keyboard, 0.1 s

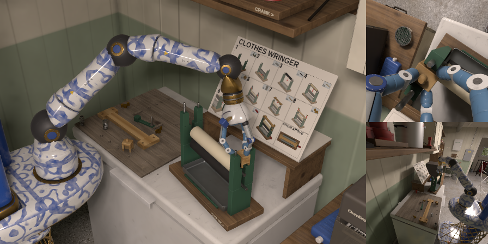R 166 856 1113, 17 93 -31, -52 35 78, 30, tips 0 -21 146, 22 11 147, -20 11 146. Base. Camera 1121, -1 56 83, 100 1 0

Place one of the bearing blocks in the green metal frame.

> a1 f6 k1 j1 x15
